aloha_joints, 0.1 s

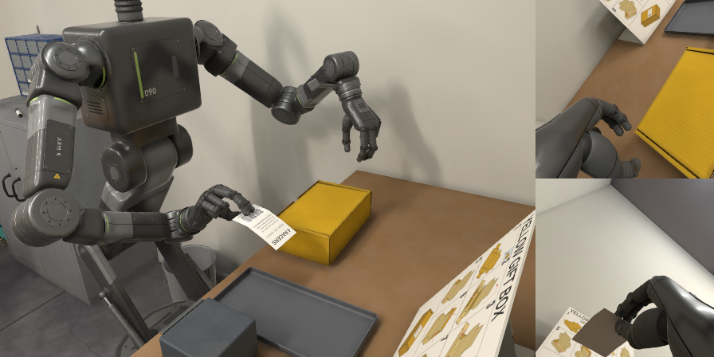R joints 34 37 -97 102 -90 -96 116, 414 -121 953, 100 2 -9, 9 0 100, 0, tips 15 42 124, 24 52 125, 7 52 125, -10 43 56, -22 41 51. L joints 36 34 -19 104 45 -95 6, 490 245 975, -13 5 -99, -92 38 14, 40, tips 15 -20 124, 23 -74 125, 6 -74 125, -10 -40 66, -22 -39 60. Torso joints 356. Base. Camera 928 -730 1390, -54 73 -41, 82 58 -5
[0.637, 0.593, -0.339, 1.815, 0.788, -1.652, 0.097, 0.41, 0.015, -0.020, 0.124, 0.023, -0.074, 0.125, 0.006, -0.074, 0.125, -0.010, -0.040, 0.066, -0.022, -0.039, 0.060, 0.594, 0.640, -1.696, 1.774, -1.575, -1.670, 2.021, 0.00, 0.015, 0.042, 0.124, 0.024, 0.052, 0.125, 0.007, 0.052, 0.125, -0.010, 0.043, 0.056, -0.022, 0.041, 0.051, 0.356, 0.000, 0.000, 0.000]

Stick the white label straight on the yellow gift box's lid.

[0.636, 0.593, -0.338, 1.815, 0.789, -1.652, 0.096, 0.42, 0.015, -0.020, 0.124, 0.024, -0.074, 0.125, 0.006, -0.074, 0.125, -0.010, -0.040, 0.066, -0.022, -0.039, 0.060, 0.594, 0.474, -1.687, 1.693, -1.564, -1.658, 1.939, 0.00, 0.017, 0.061, 0.115, 0.021, 0.042, 0.121, 0.005, 0.043, 0.119, -0.010, 0.043, 0.056, -0.021, 0.041, 0.051, 0.356, 0.000, 0.000, 0.000]
